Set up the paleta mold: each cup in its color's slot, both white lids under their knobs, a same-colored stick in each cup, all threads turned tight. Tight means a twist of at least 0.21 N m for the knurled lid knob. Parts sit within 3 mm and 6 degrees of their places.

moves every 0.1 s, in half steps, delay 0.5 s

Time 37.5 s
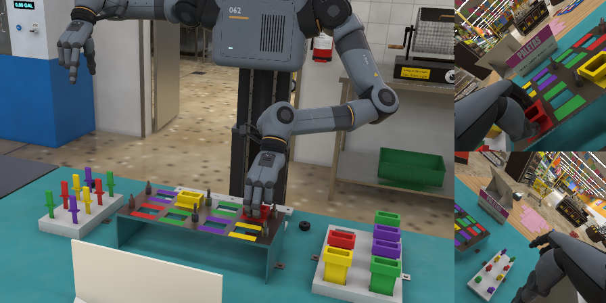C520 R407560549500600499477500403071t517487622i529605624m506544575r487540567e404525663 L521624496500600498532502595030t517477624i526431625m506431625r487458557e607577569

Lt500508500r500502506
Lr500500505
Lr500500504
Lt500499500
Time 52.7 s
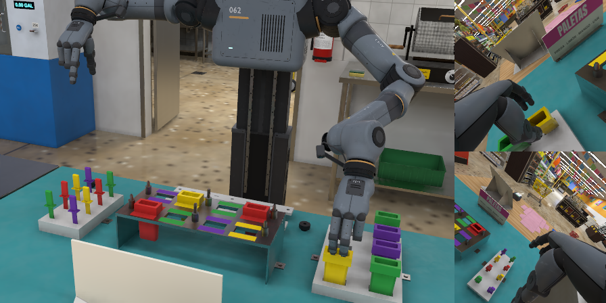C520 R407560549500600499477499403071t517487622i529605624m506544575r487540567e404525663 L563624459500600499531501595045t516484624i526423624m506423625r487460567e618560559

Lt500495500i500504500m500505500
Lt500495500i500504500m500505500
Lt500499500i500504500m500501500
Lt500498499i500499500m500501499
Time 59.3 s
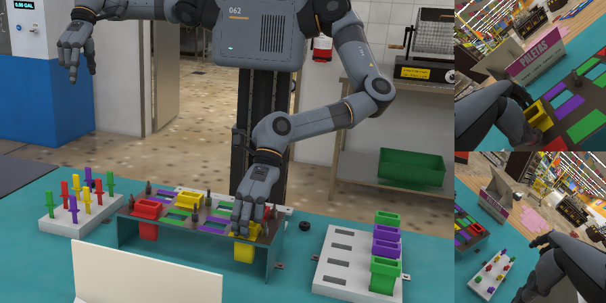C520 R407560549500600500477500403071t517487622i529605624m506544575r487540567e404525663 L515623476496600497535504594049t516488623i526422625m506423625r487460566e599568554

L580476525t500499500e574478527
L595498531502500499500e583476541
L601510531e582476549
L601510531502498499500e577474553
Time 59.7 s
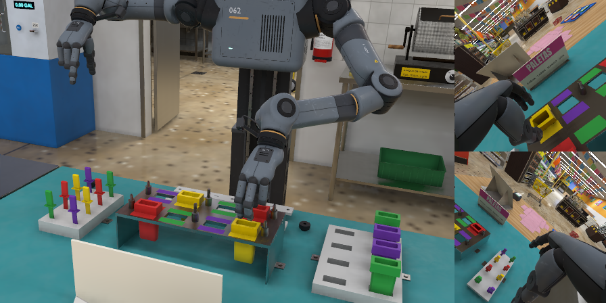C520 R407560549500600500477500403071t517487622i529605624m506544575r487540567e404525663 L519610477496600497534504594046t517485624i526422625m506423625r487460566e605564553

L599512533e573468554
L598512531502498499500
L598510531
L598510531500500497500
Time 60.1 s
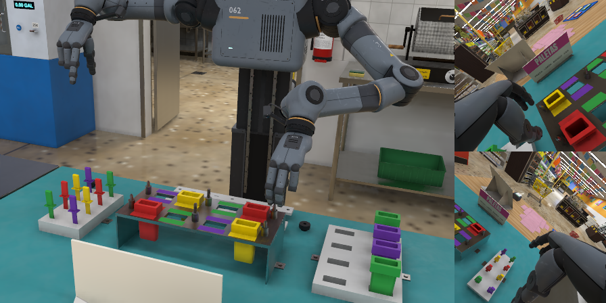C520 R407560549500600500477500403071t517487622i529605624m506544575r487540567e404525663 L541608484497600497534504594045t517484624i526422625m506423625r487460566e622559562

L599512533
L599512530502498499500
L597512529
L594514529503498497500
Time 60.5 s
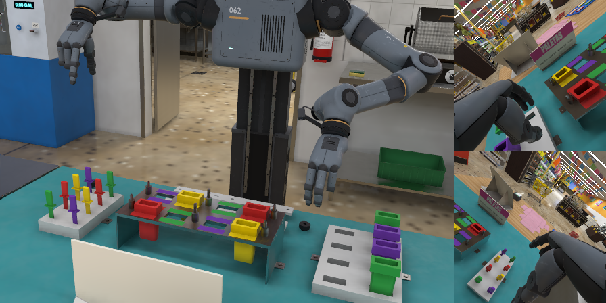C520 R407560549500600500477500403071t517487622i529605624m506544575r487540567e404525663 L562610491498600497533503594045t517484624i526422625m506423625r487460566e637551574

L591518529
L586520526
L570526523
L555530517502498499500
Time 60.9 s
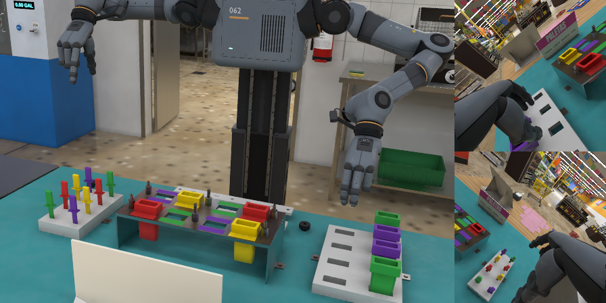C520 R407560549500600499477500403071t517487622i529605624m506544575r487540567e404525663 L580612496499600498532503595045t517484624i526422625m506423625r487460566e647538586

L532528510e502500509
L513524503e500514503
L502514499e499512498
hold
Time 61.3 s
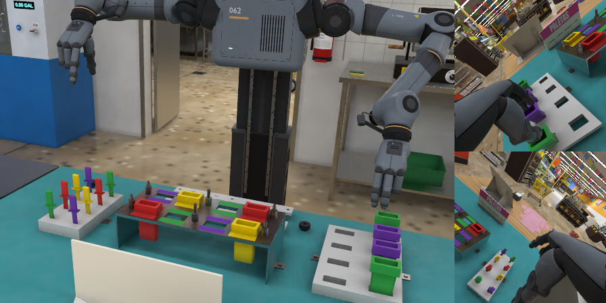C520 R407560549500600499477500403071t517487622i529605624m506544575r487540567e404525663 L598617502500600499532502595045t517484624i526422625m506423625r487460566e650527592

hold
hold
hold
L500508503
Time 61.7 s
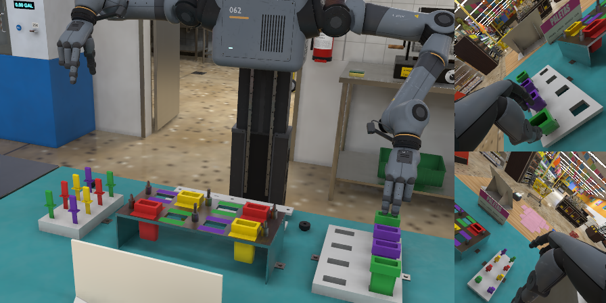C520 R407560549500600500477500403071t517487622i529605624m506544575r487540567e404525663 L603622503500600499531501595045t517484624i526422625m506423625r487460566e650528593

L500520503
L501530502498500501500
L500530500t500497500i500503500m500503500
L501528502t500495500i500505500m500506500
L500520500t500495500
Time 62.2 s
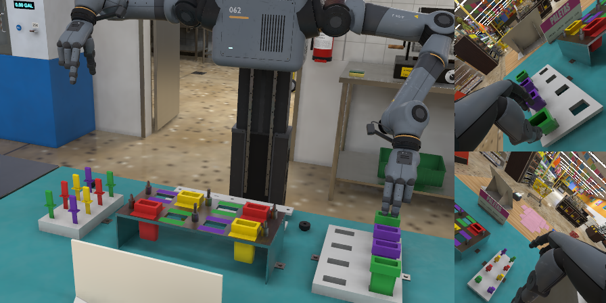C520 R407560549500600500477500403071t517487622i529605624m506544575r487540567e404525663 L603622503500600499531501595045t517484624i526422625m506423625r487460566e650529593

Lt500495500i500505500m500506500
Lt500496500i500505500m500506500
Lt500495500i500505500m500506500
Lt500500499i500505500m500501500
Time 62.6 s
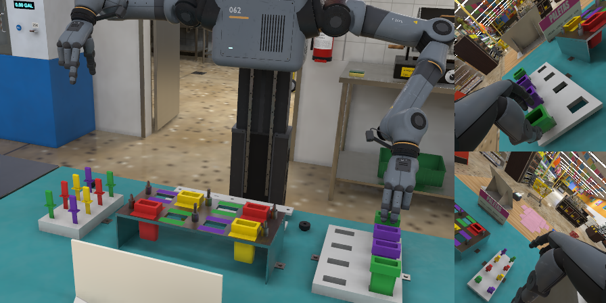C520 R407560549500600500477500403071t517487622i529605624m506544575r487540567e404525663 L602628504499600499531502595042t517482624i526424625m506424625r487460566e650535595

Li500502500
Lt500492498m500504498
Lt501485498i500504499m500507498r500500497
Lt502481496i500507498m500509497
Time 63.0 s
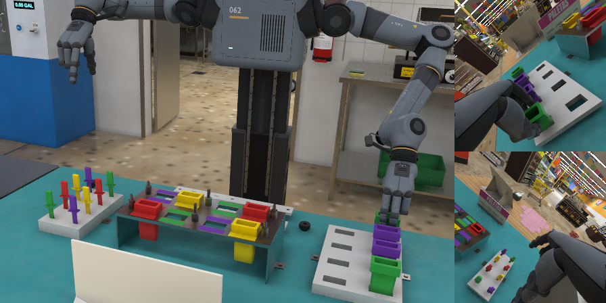C520 R407560549500600500477500403071t517487622i529605624m506544575r487540567e404525663 L602630503499600499531502595030t517477624i526431625m506432625r487460566e649537595

L500498500t502483496r500500497
L500484500i499508498m500510497r500500497
L500468500r500500497
L497448500t501484496r500500497
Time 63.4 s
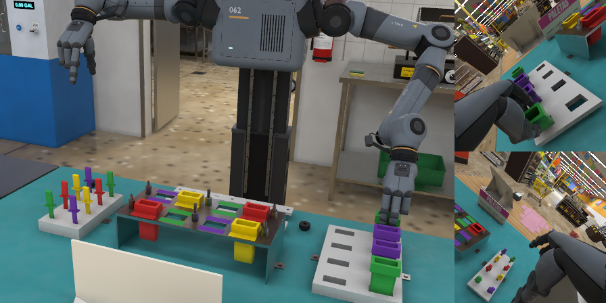C520 R407560549500600500477500403071t517487622i529605624m506544575r487540567e404525663 L603630503499600498531502595028t517476623i525432625m506432625r487460566e649537595

L487434500
L459428500r500499497
L430434500
L409444497
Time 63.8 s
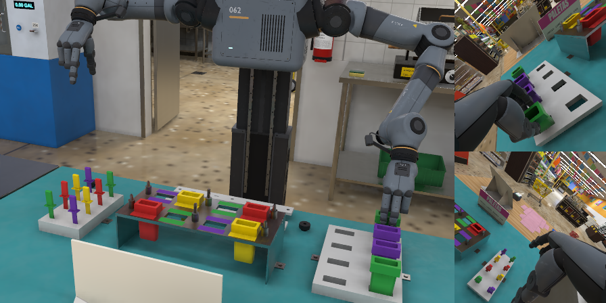C520 R407560549500600500477500403071t517487622i529605624m506544575r487540567e404525663 L603627503500600498531502595027t517475623i525432625m506432625r487460562e650533595

L399458497r500499499
L394466497500502500500
L392472498
L389474498r500499499
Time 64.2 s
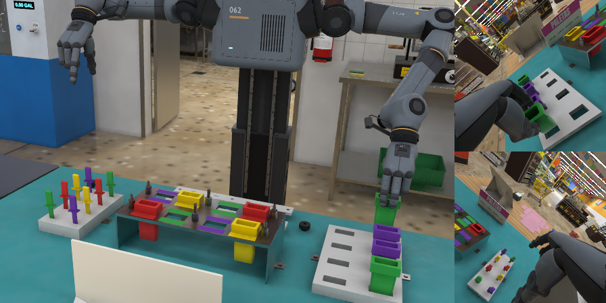C520 R407560549500600499477499403071t517487622i529605624m506544575r487540567e404525663 L595612504499600498531502595027t517476623i525432625m506432625r487459558e650524592

L389476498e459572443
L389478498
L389480498498500501500
L389480498
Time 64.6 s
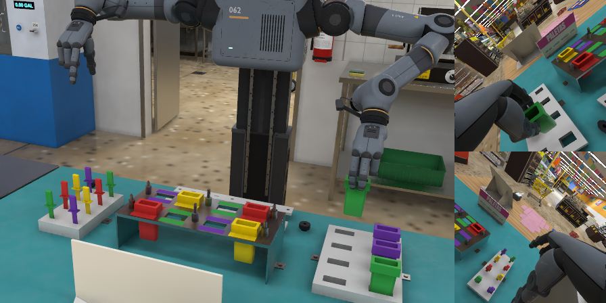C520 R407560549500600500477500403071t517487622i529605624m506544575r487540567e404525663 L575605503500600498531502595027t517476623i525432625m506432625r487458557e647536586

L391480496498502501500
L392480498
L392482498
L395486498e412522446
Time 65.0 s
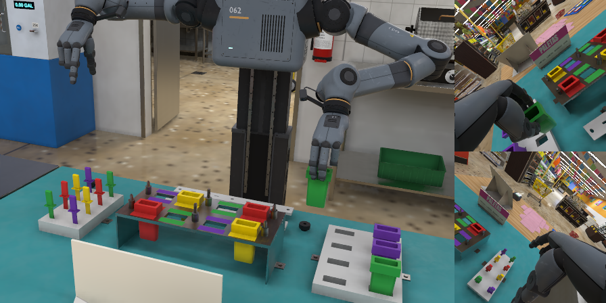C520 R407560549500600500477499403071t517487622i529605624m506544575r487540567e404525663 L552600503500600498531502595027t517476623i525432625m506432625r486457556e636551573

L399492497e415514453
L413502499e425512466
L432512499
L462520500498500501500
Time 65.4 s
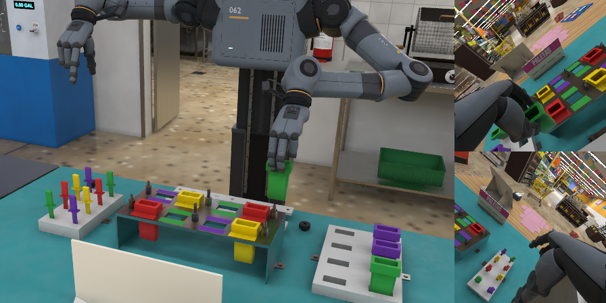C520 R407560549500600500477500403071t517487622i529605624m506544575r487540567e404525663 L528596502499600498532502595027t517476623i525432625m506432625r486457556e618561560

L487522500
L500516500
hold
hold
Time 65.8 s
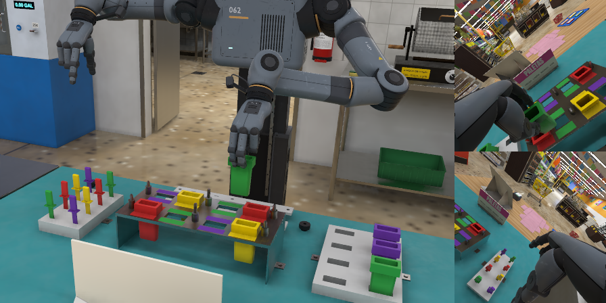C520 R407560549500600500477500403071t517487622i529605624m506544575r487540567e404525663 L506596501499600498532502595027t517476623i525432625m506432625r486457556e602564552

hold
hold
L500512503500502500500
L500526503
